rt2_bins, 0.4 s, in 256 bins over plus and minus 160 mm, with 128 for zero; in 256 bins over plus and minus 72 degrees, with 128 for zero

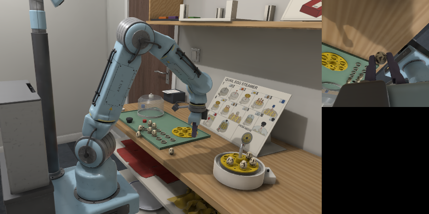R 446 -79 117, 0 0 -100, -74 -67 0, 24. Base. Camera -207 -810 514, 53 80 -30, 84 -54 4

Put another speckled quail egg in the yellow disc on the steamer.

0 161 63 148 129 128 95 179 128 128 128
